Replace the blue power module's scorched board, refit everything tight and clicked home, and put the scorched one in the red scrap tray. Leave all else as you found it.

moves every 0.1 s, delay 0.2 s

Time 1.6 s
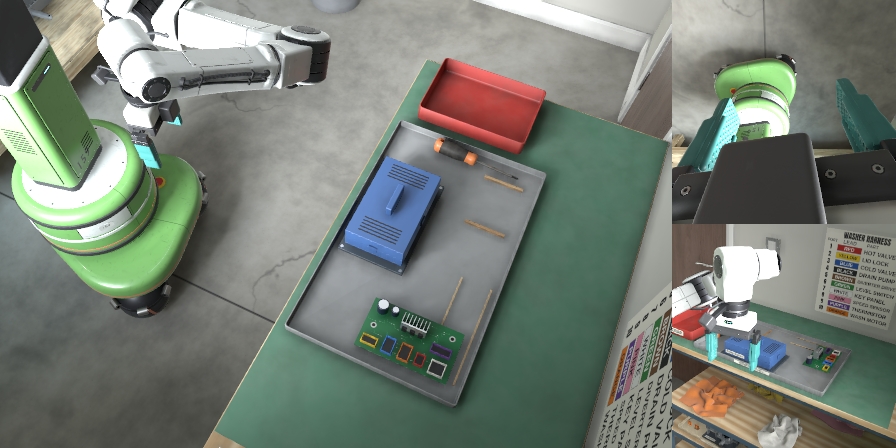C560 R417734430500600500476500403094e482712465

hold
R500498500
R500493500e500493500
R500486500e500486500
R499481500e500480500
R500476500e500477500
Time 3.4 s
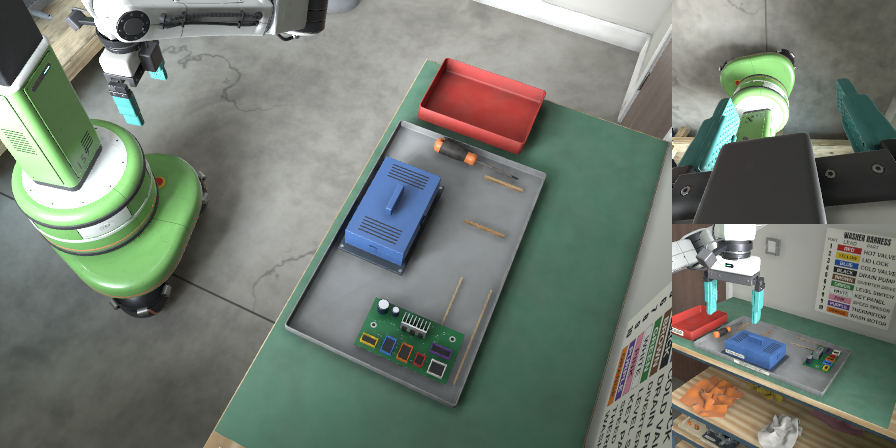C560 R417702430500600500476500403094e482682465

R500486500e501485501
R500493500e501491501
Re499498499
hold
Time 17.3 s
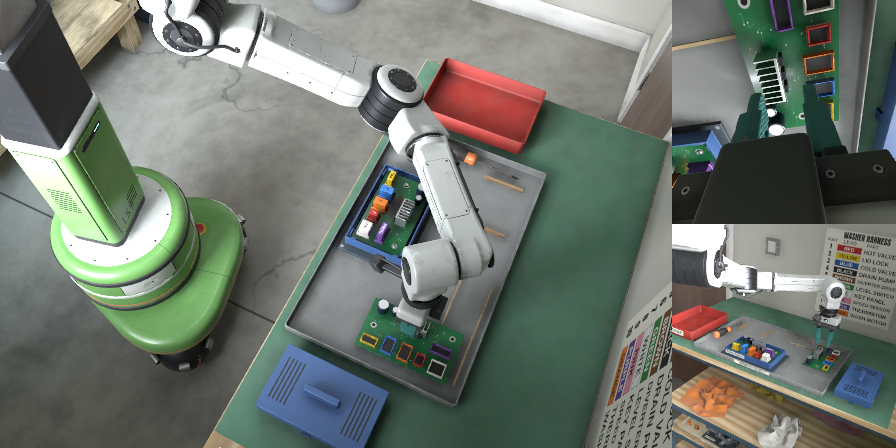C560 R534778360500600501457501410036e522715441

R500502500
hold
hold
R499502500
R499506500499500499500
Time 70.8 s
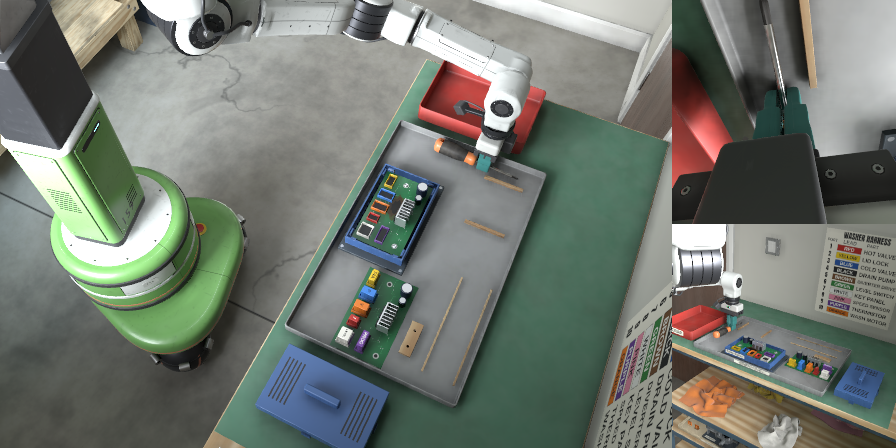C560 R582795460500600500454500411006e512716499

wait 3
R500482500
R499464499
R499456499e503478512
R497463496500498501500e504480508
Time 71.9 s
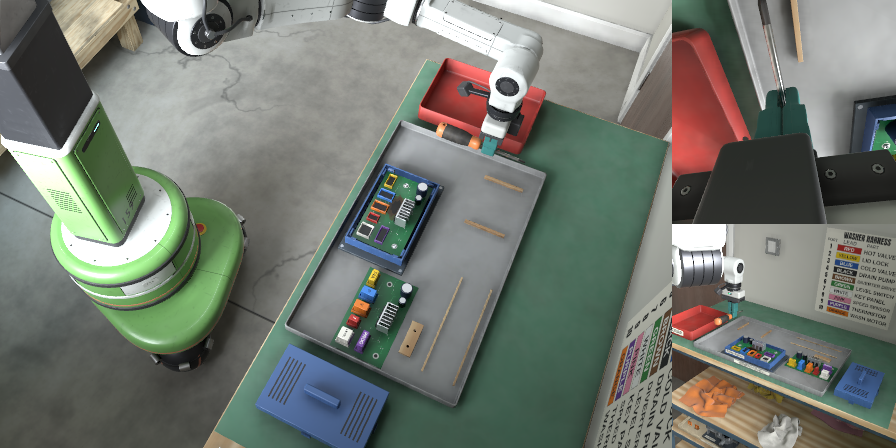C560 R581777458500600500461500408005e512708504

R490499486500468501500
R490499486500467501500
R490499486500467500500e499505498
R489500486500468500500e499504499
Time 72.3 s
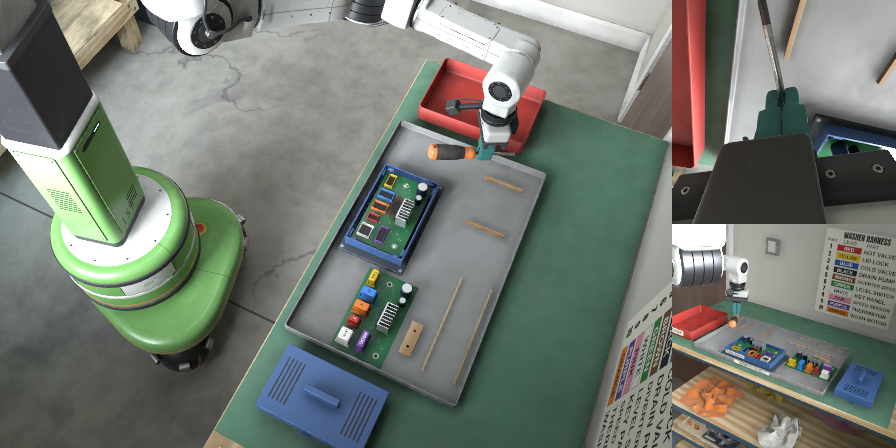C560 R577776453500600500506500400005e512710503

R489500486500468500500
R489500486500467500500
R490500486500467500500
R490501487500468500500
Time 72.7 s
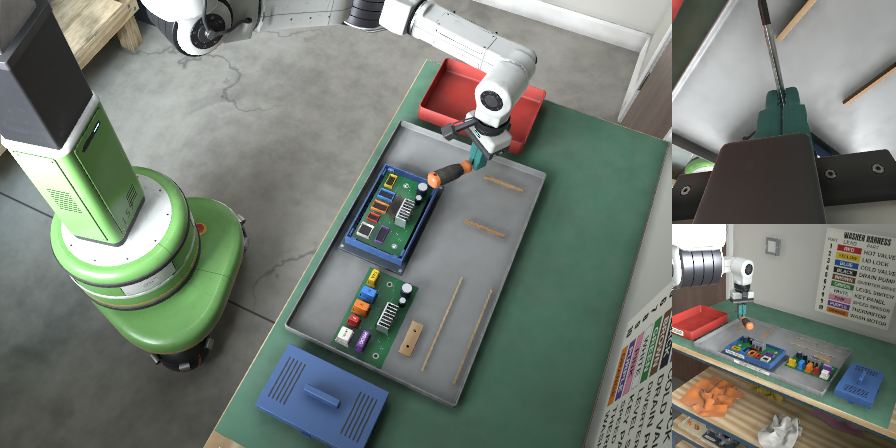C560 R573776447500600500551500414005e511712503

R492505489500472500500e499508495
R493510490500477500500e498508496
R495520494500487500500e497511495
R497528497e495514495
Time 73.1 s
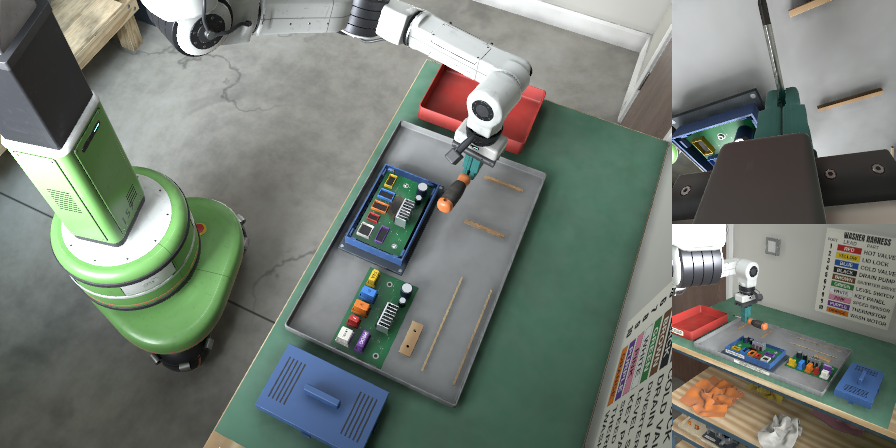C560 R569777442500600500584500446005e510717501

R499533499e495515494
R500532500e495514494
R500523500e496510496
R500511500
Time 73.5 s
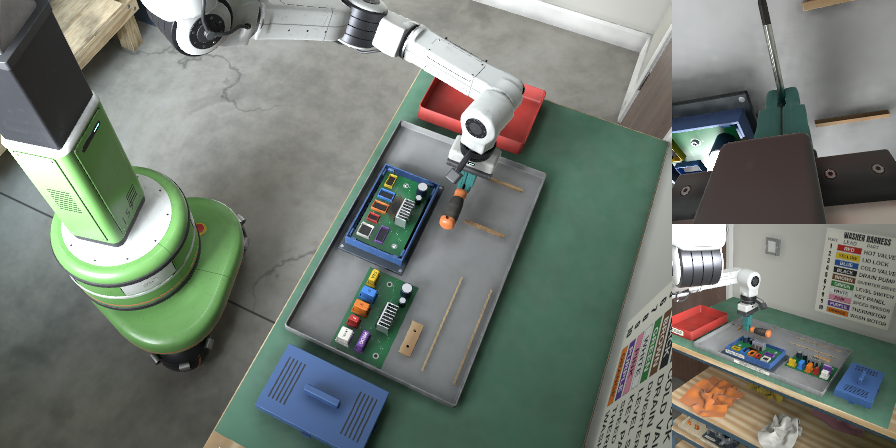C560 R568788440500600500590500456005e509722498

R500503500
hold
R500500500500499500500
hold
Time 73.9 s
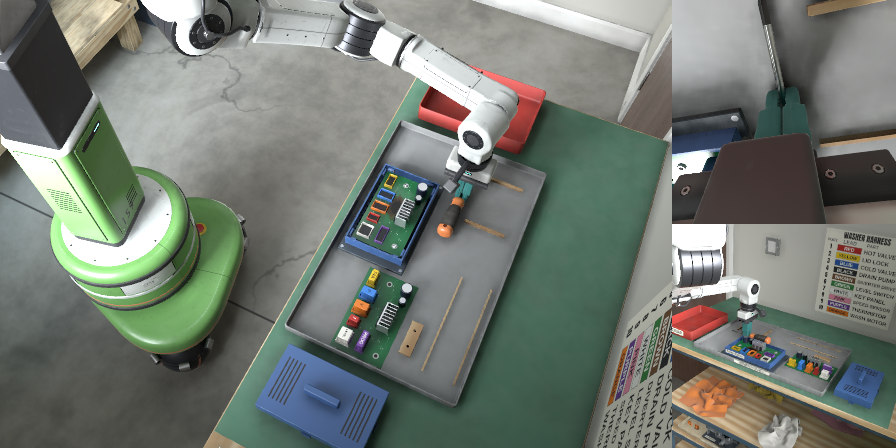C560 R568795440500600500590500455005e508725497

hold
R500500500500500500515
hold
hold
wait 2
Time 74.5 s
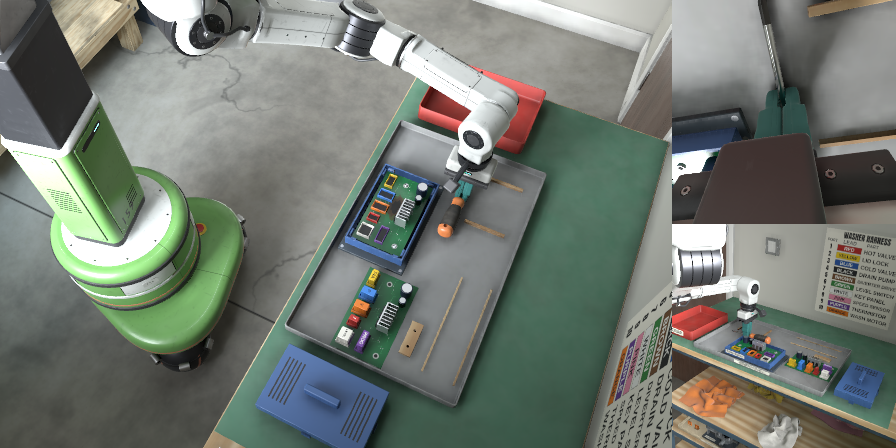C560 R568795440500600500590500456005e508725497

hold
hold
hold
R499492499
R499478499
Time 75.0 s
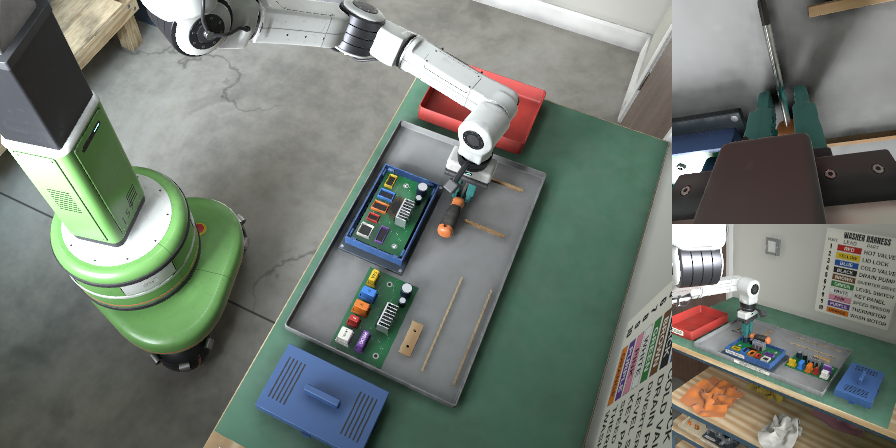C560 R568795440500600500590500456020e508725497

R497472495
R494477489
R490485478500500500524e506494495
R485490468e508497489
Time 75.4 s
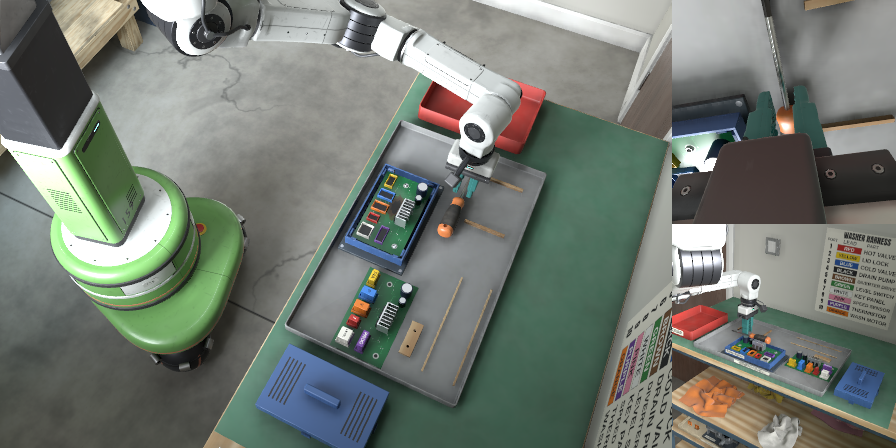C560 R567788440500600500590500456020e509723498

R481494463e508501484
R481496463e506504482
R486501472e504504485
R493508485
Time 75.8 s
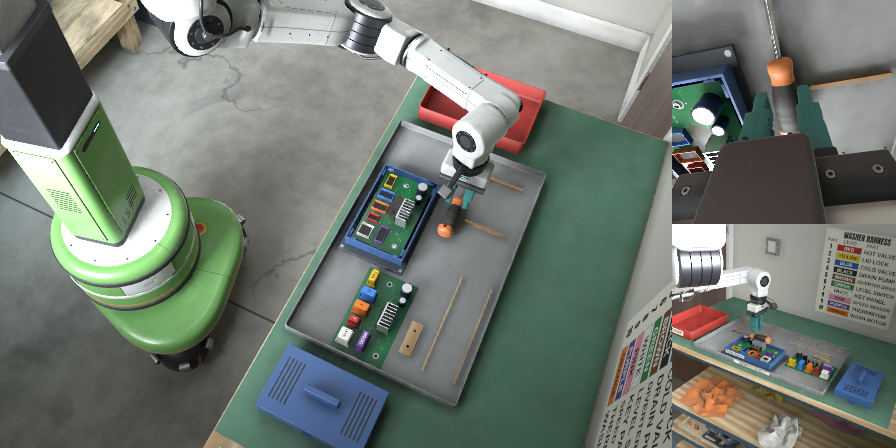C560 R561783428500600500590500456031e512722494

R498509495
hold
R499501500
hold
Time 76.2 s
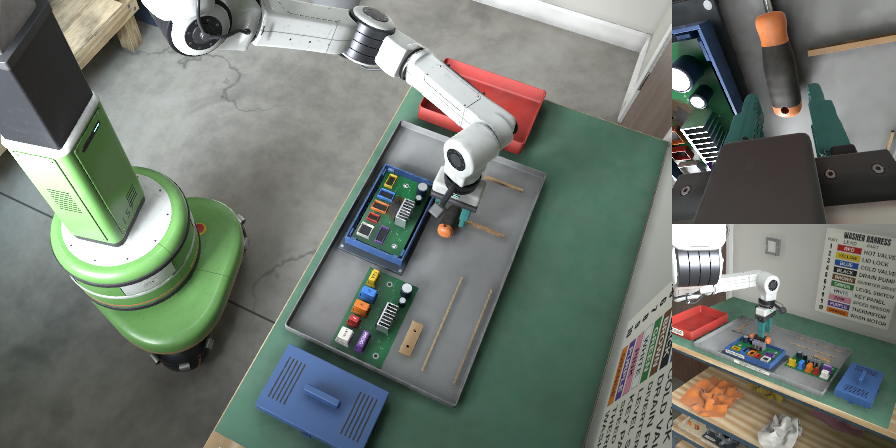C560 R558785420500600500590500456044e513723489

hold
R499506500
R499514500
R499521500
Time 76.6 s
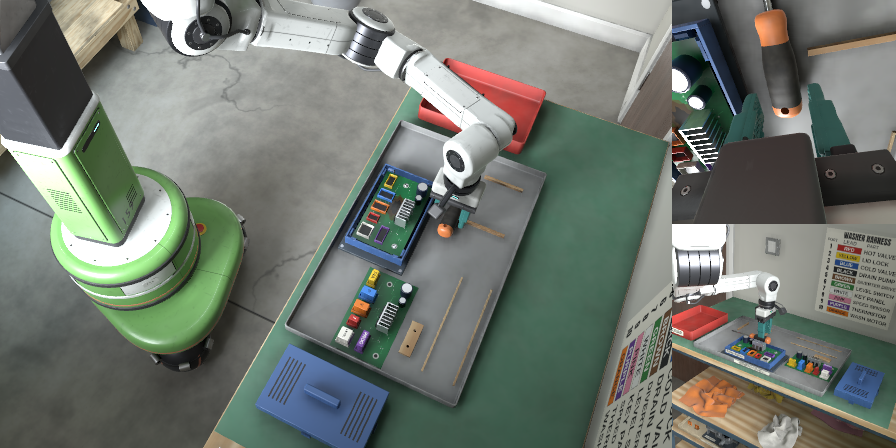C560 R557785420500600500590500456044e513724489

R500522500
R500514500
R500505500
hold
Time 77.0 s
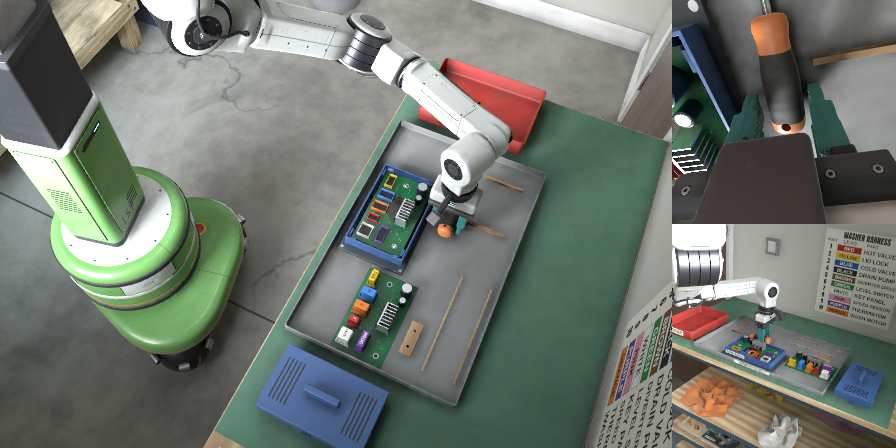C560 R557793420500600500590500456044e511727488

R500499500500501500460
R500499500500501500460
R500500500500500500460
hold
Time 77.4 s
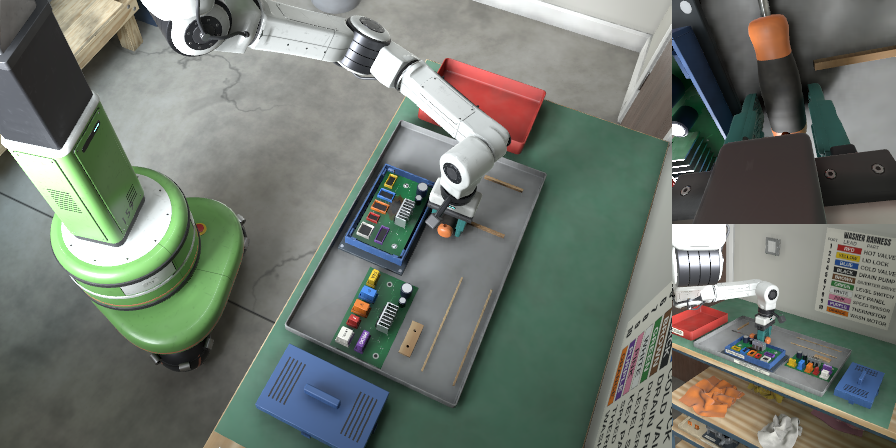C560 R557795420500600500590500456044e511728488

hold
R500499500500500500462
hold
hold
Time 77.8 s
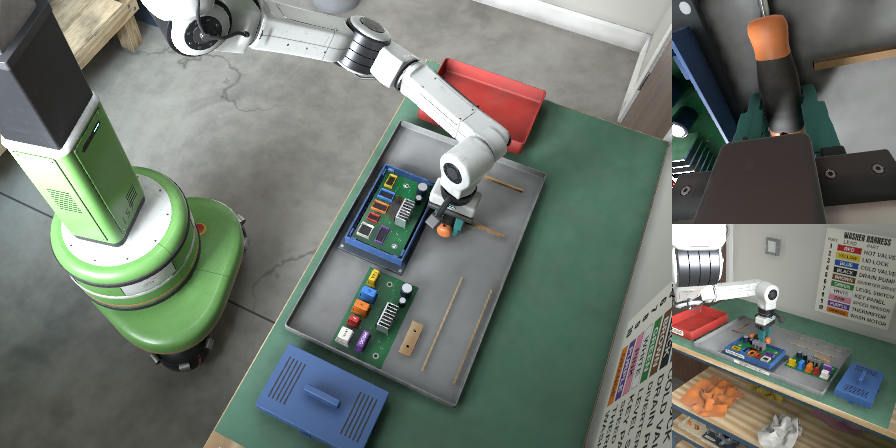C560 R557795420500600500590500456034e511728488

hold
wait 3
R499481500e505489505
R499463499
R496459496499500500500
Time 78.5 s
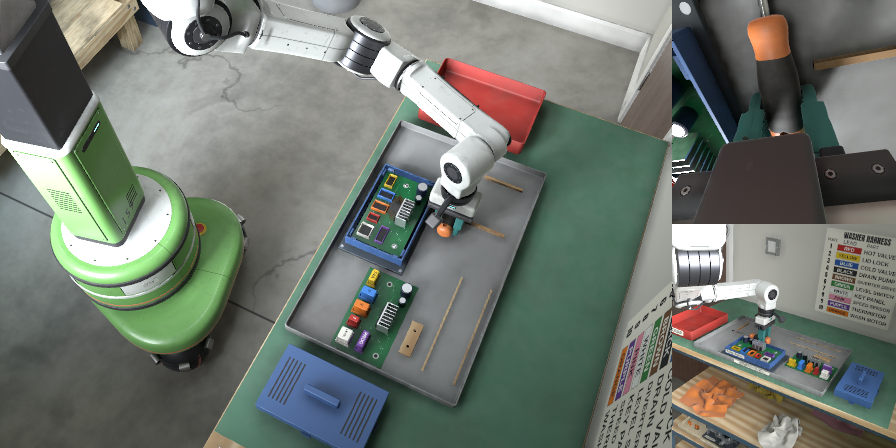C560 R557794420500600500590500456033e511728488

R490468490497500502500
R479474478492500504500
R469477467488500506500e496508498
R463479461486500507500e495512496
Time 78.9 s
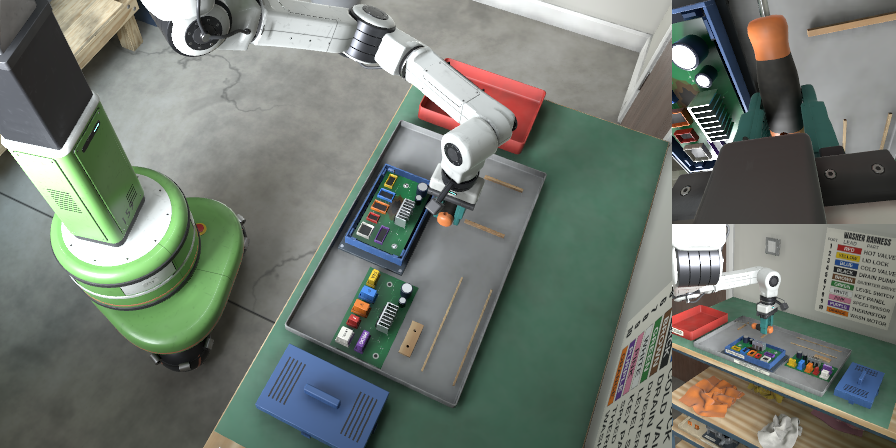C560 R554779417498600497590500456033e513723490

R461480460485500508500e494515493
R461480459485500508500e492518491
R461479459485500507500e492518489
R461479460485500507500e491518488
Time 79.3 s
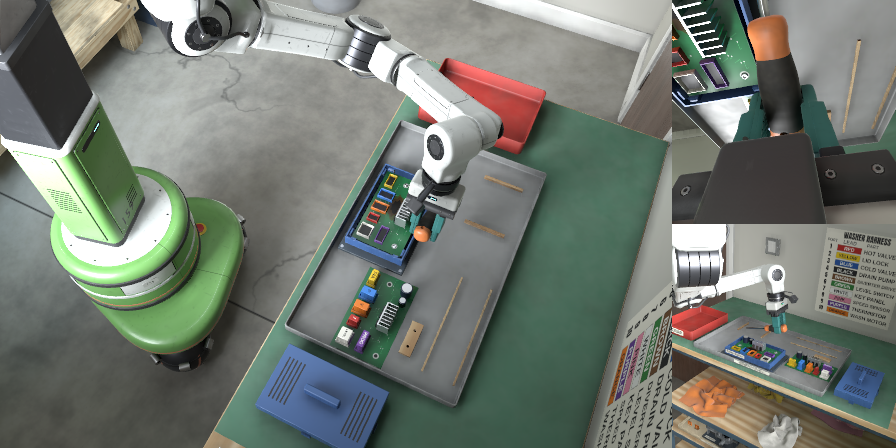C560 R539770401488596476590500456033e511727488

R461479460485500507500e491519486
R461479460485500508500e491519484
R461479460485500508500e490519483
R463481462485500507500e488519484
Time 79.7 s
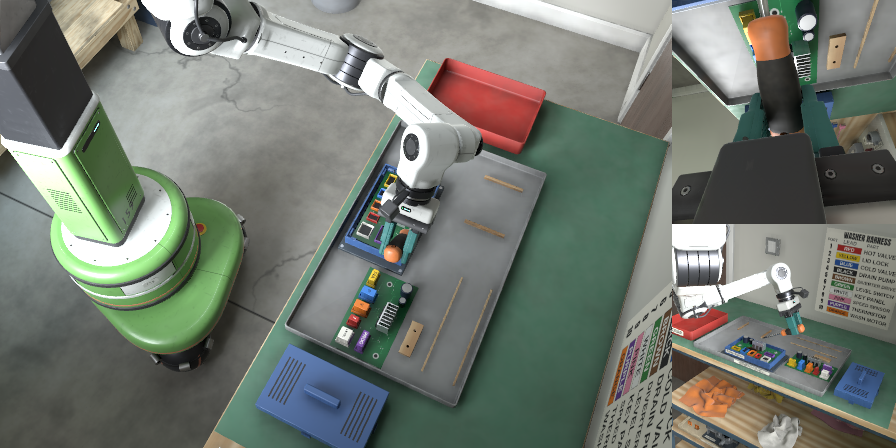C560 R522761383479588456590500456033e507735483

R467487467486500506500
R479504480491500504500
R492518493
R500518502
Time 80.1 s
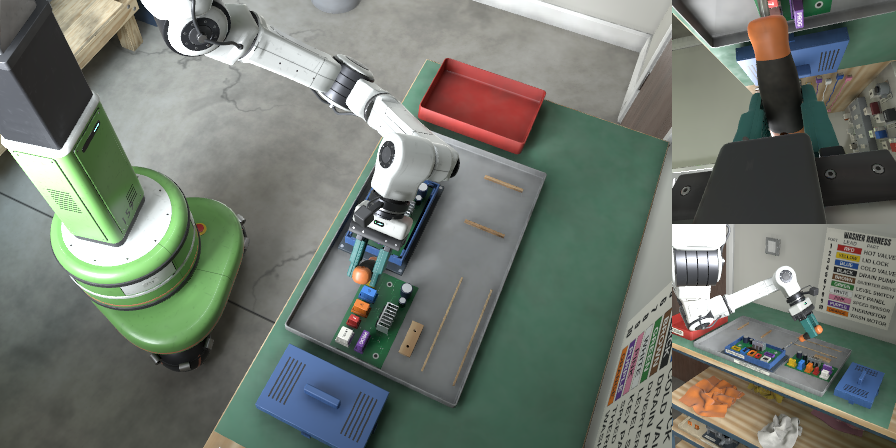C560 R508755369471575440590500456033e502743476

R503509508501500500500
R506498513506500497500
R507490516511500495500
R509487518514500493500
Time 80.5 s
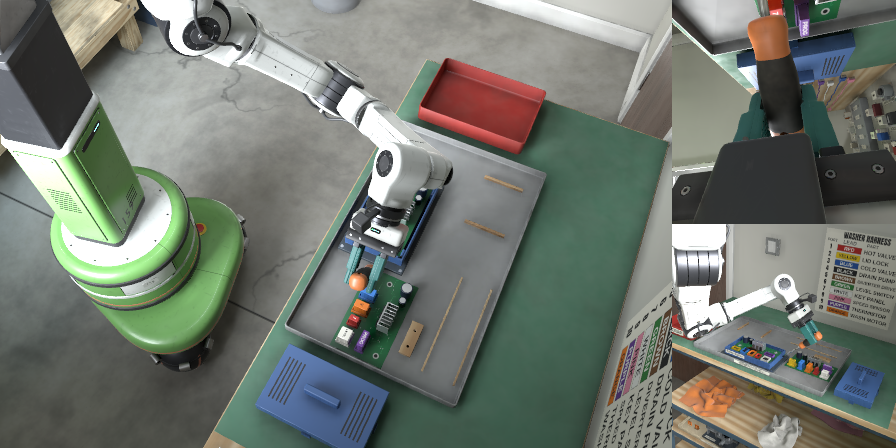C560 R508761370471574440590500456033e497748477

R509486518514500493500
R510487518513500494500e524470502
R510489519513500494500
R510491522514500493500
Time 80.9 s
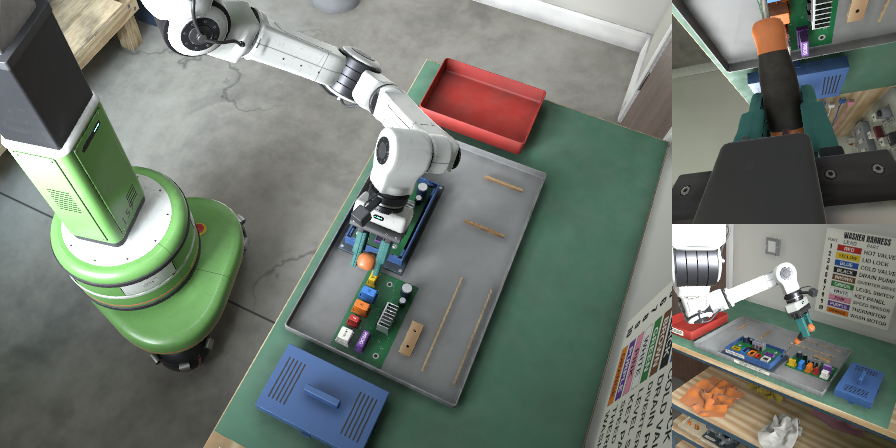C560 R511756377478586454590500456032e506739478

R511491523516500492500
R511493522516500492500
R511494522515500493500e517471499
R511495522515500493500e518466502
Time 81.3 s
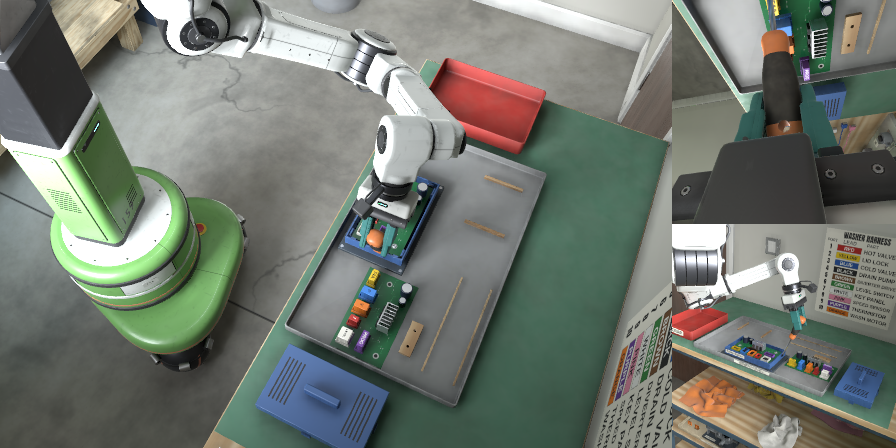C560 R516752385486594470590500456032e513728479

R511495523515500493500e518460503
R511497523515500493500e516459503
R510498522514500493500e513462502
R507498514e508474500
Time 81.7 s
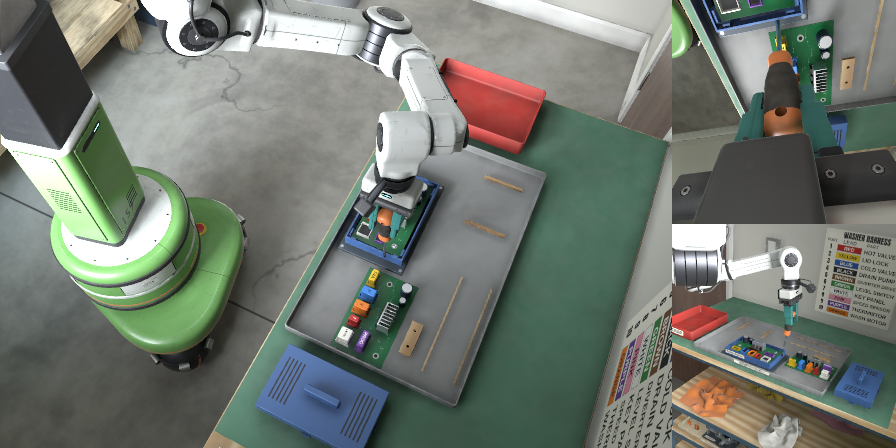C560 R520750395495599489590500456032e520715480

R503497505504500498500e505486499
R499490500e506482497
R498483498501503499500e507475496
R500483499501514499500e506476498
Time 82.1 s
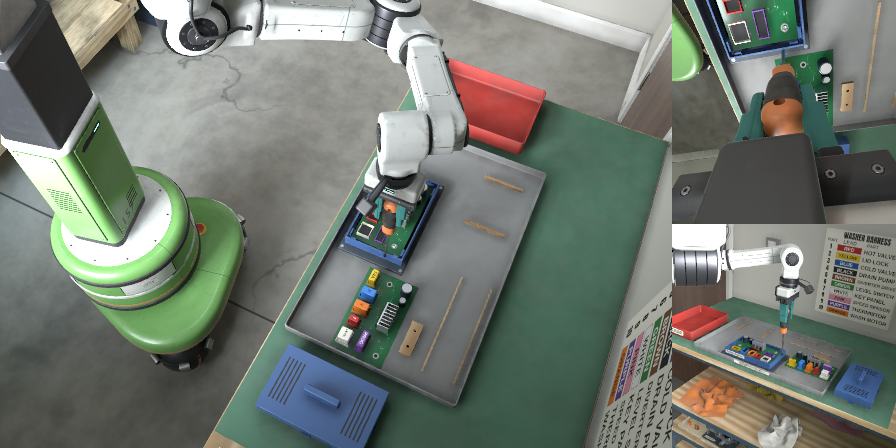C560 R522749399499600499590500456032e523705481

R501490500500525500500e503485501
R502496502500532501500
R501498502500535501500
R501499501500536500500
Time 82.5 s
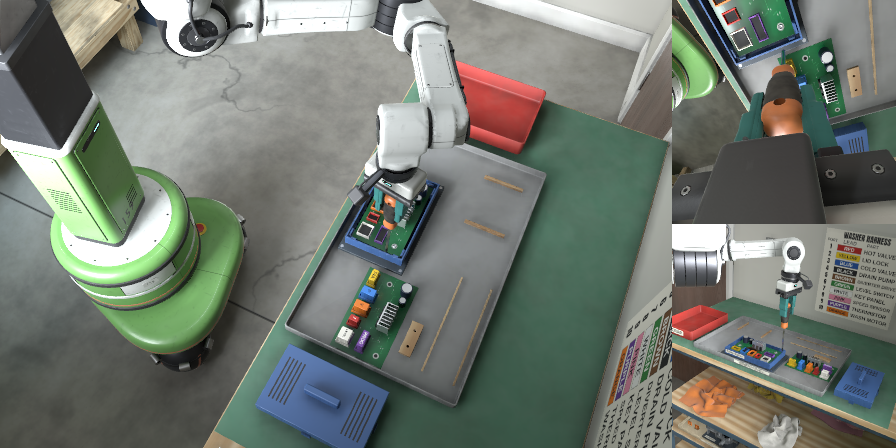C560 R523744399500600500577500436031e526696481

R501500501500536500500e500495502
R501500501500536500500
R501499501500536500500
R501499501500536500500e501493502
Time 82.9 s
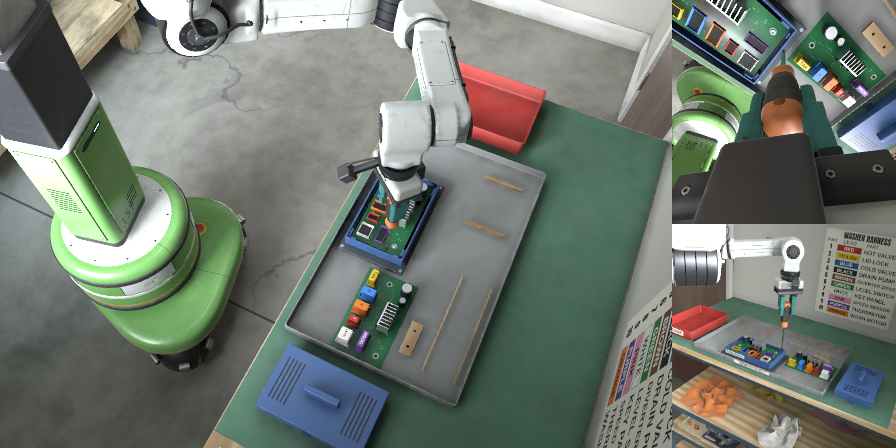C560 R523743400500600500534500406031e526694482

R501499502500536500500
R501499502500536500500
R501499501500536500500
R501500501500536500500e500495502
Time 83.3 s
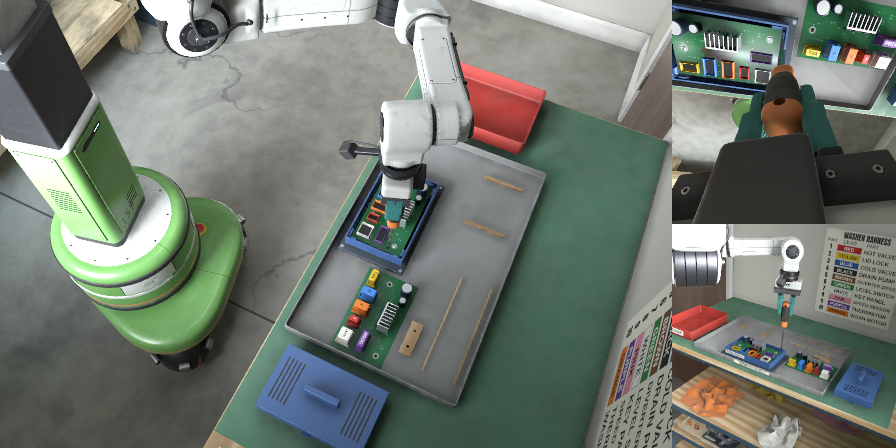C560 R524743400500600500482500402031e526692482

R501500502500536500500
R502499502500536500500
R502499502500536500500
R501499501500536500500e500496503
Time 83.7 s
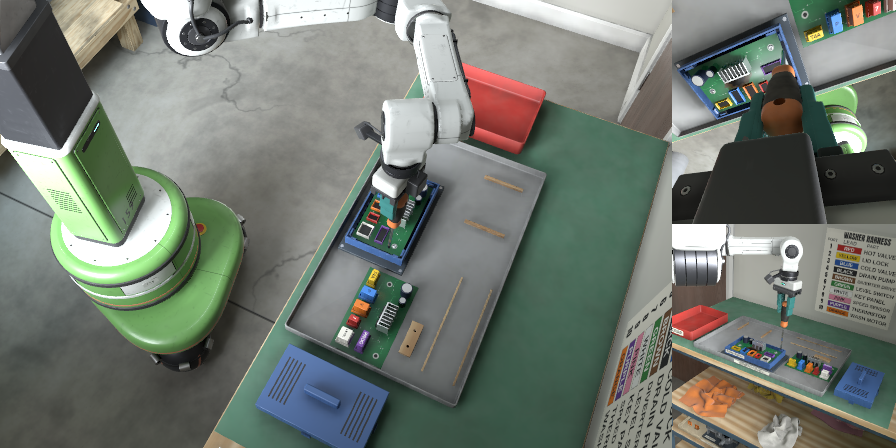C560 R524744401500600500435500424031e526690483

R501500502500537500500
R501500502500537500500
R502499501500536500500e500496503
R501499501500536500500
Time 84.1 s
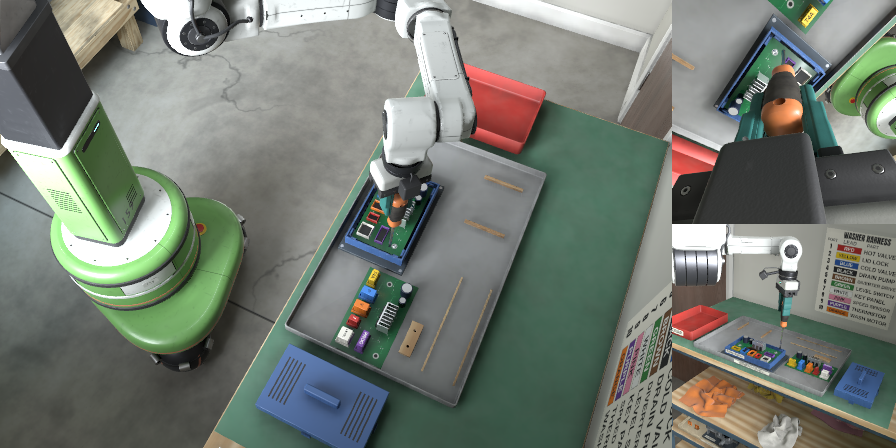C560 R525744402500600500405500468031e526689484

R501499501500534500500
R500500501500521500500
R500499501500508500500
hold
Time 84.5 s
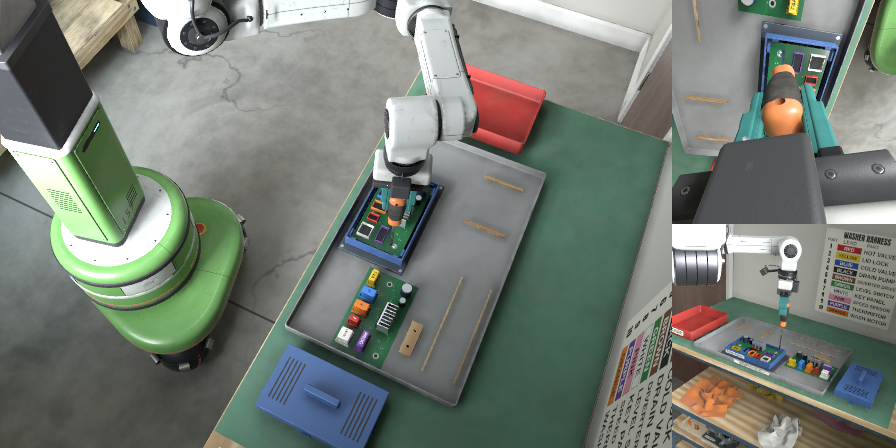C560 R525743402500600500401500517031e526688484

hold
hold
R500500500500515500500e500497502
R501500501500529500500
R502499502500535500500
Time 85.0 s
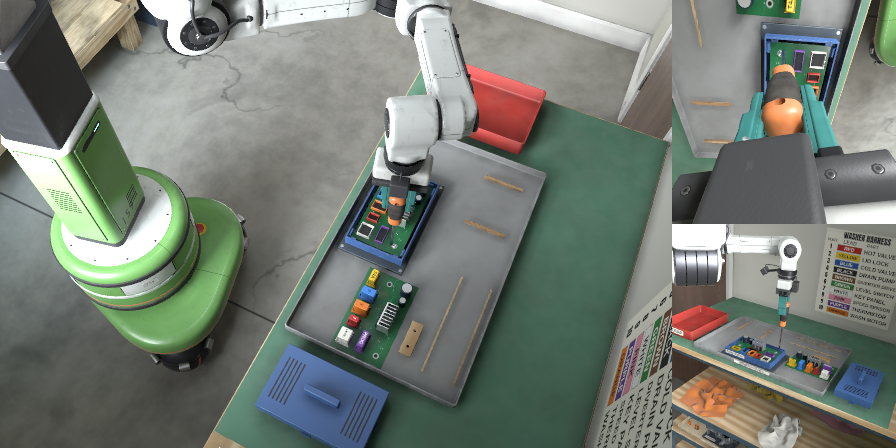C560 R525743402500600500402500520031e526688485

R502499502499536500500e499497503
R501499501499536500500
R501500501500536500500
R501500501500536500500e500497502
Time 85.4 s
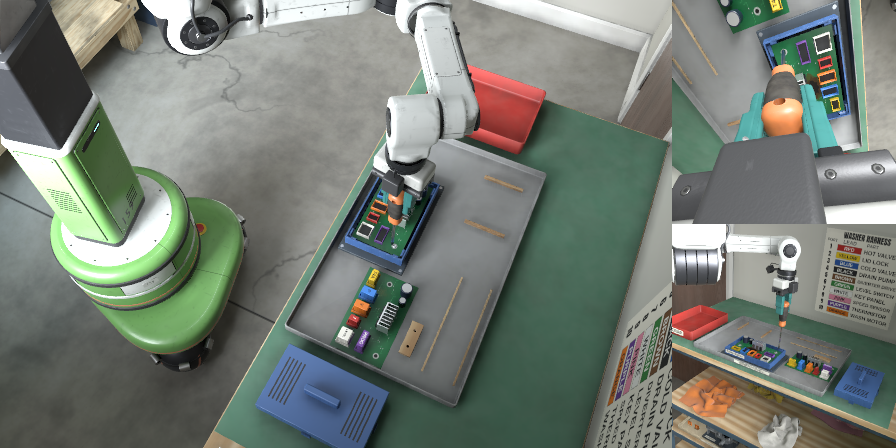C560 R526743403500600500421500562031e525687485

R501499502500536500500
R501499502500536499500
R501500501500537499500e500496502
R501500501500537500500
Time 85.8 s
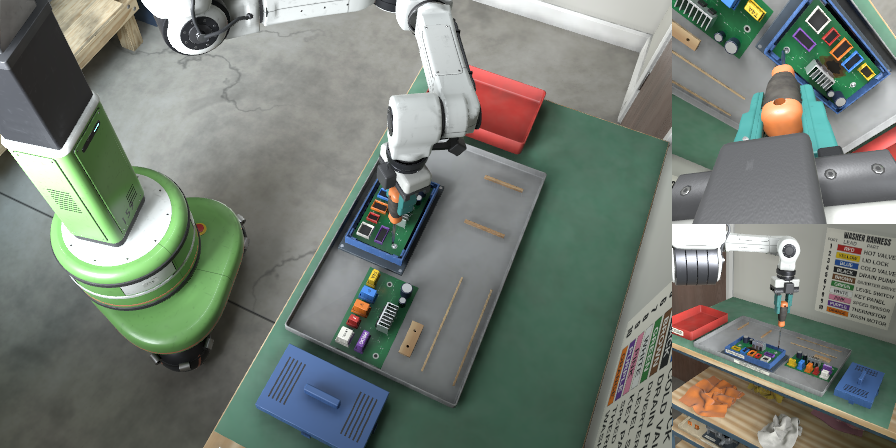C560 R527744403499600500463500593031e525686486

R501500501500536500500
R501500501500536500500
R500501501500535500500e500496500
R501504502500528500500
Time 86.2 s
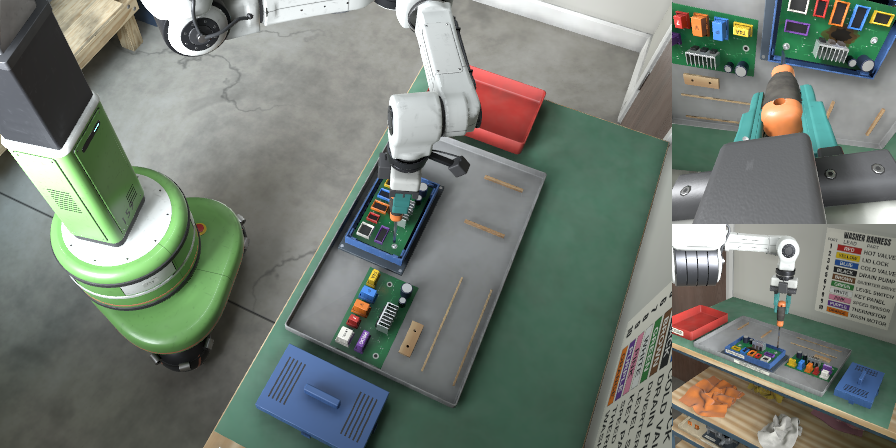C560 R527744404500600500516500599031e525685486

R502507502500519500500
R502506502500509500500
R500502501500503500500
hold
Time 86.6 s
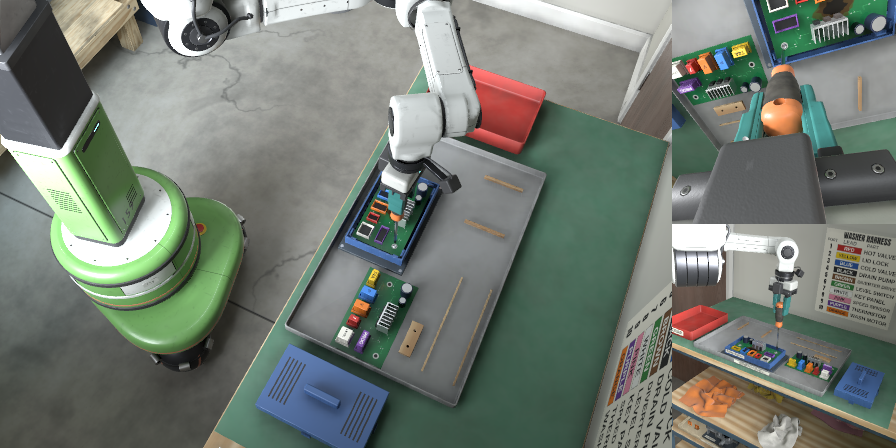C560 R528746405500600500554500584031e525685487

hold
R500500500
hold
hold
R500500500
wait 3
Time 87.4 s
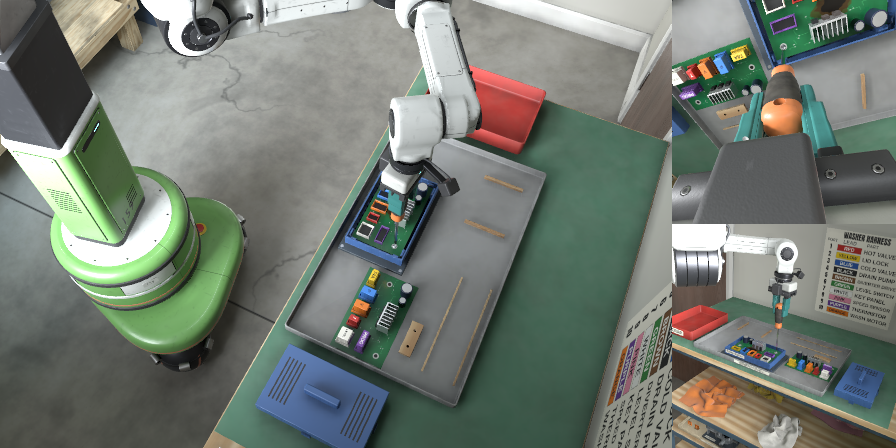C560 R528747405500600500556500583031e525686487

R501496499501504501500
R502493498501507502500
R503499498501505502500
R502506499501502501500
R500507500
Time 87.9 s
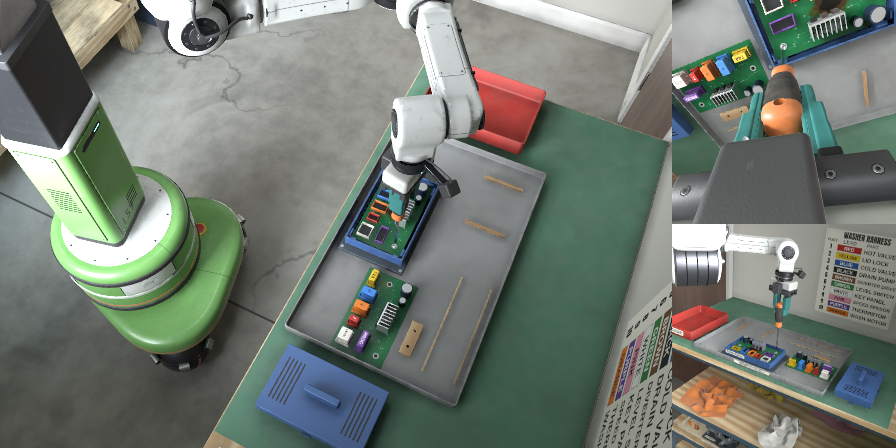C560 R528745404499600501560500580031e525685486

hold
hold
hold
R500502500
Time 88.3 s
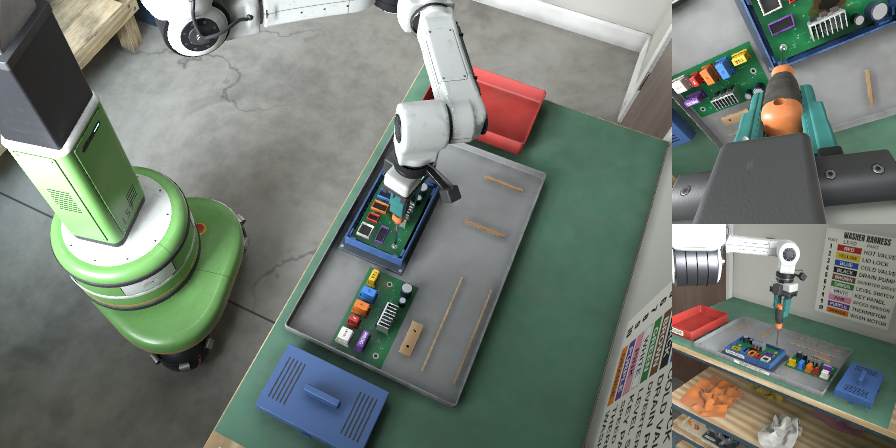C560 R529747404498600502562500579031e525686486

R500504500
R500506500
R500506500500497500500
R500504501500479500500
R501503502500459500500e498505505
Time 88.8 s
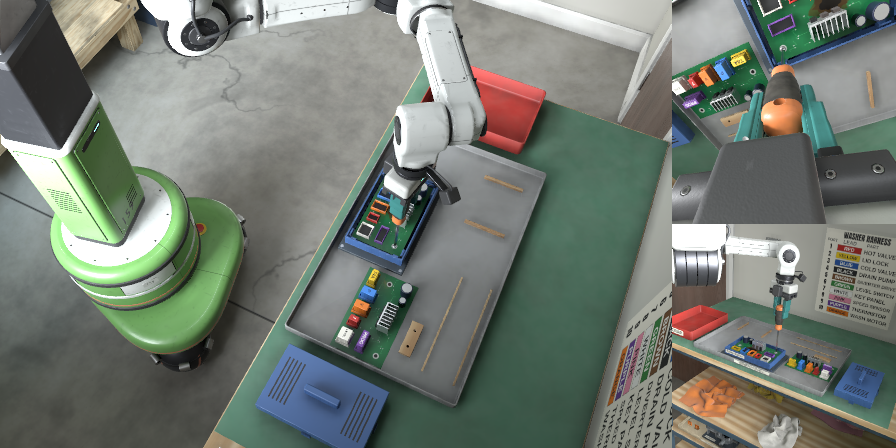C560 R529749404498600502562500579031e525687486

R501503503500448500500
R500502503500446500500e497506507
R499502503500446500500
R498502503500445500500e497505507
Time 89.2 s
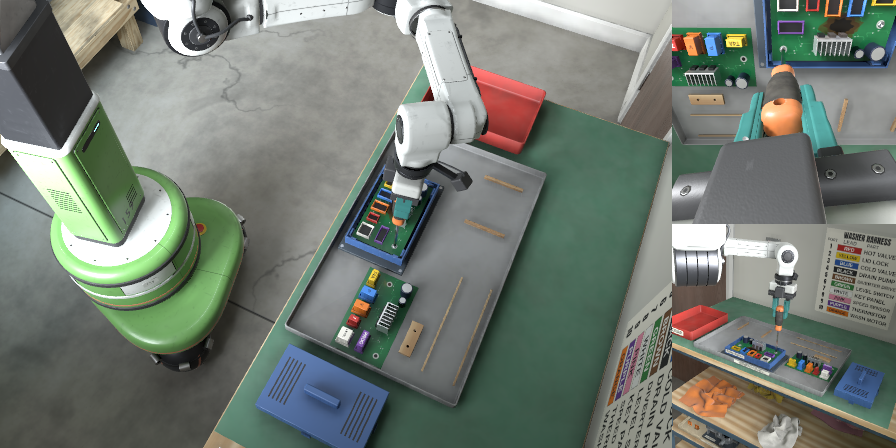C560 R529749405497600500517500598031e525689487

R498502502500445500500
R498502502501446500500
R498502502501446501500e498507503
R497502502500449500500
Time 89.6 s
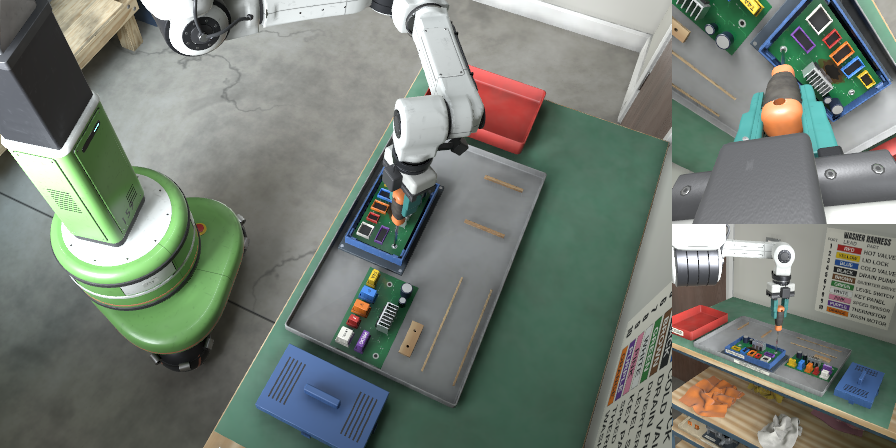C560 R529749406498600498442501582031e523691490

R497502501500467500500
hold
hold
hold
